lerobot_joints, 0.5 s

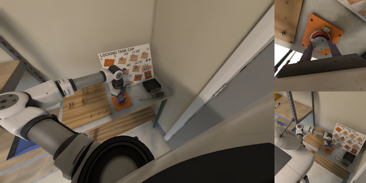R joints -48 102 97 121 84 79 -112, 650 -85 857, 1 1 -100, 65 -76 0, 53. Torso joints 602. Base. Camera 240 -32 1389, 59 -27 -76, -41 -91 0
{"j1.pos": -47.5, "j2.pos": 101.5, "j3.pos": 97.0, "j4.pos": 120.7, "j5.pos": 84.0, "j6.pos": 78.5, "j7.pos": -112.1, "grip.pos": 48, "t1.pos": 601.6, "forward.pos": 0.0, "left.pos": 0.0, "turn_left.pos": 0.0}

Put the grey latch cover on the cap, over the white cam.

{"j1.pos": -47.5, "j2.pos": 101.5, "j3.pos": 97.1, "j4.pos": 120.7, "j5.pos": 84.2, "j6.pos": 78.4, "j7.pos": -112.1, "grip.pos": 62, "t1.pos": 601.5, "forward.pos": 0.0, "left.pos": 0.0, "turn_left.pos": 0.0}
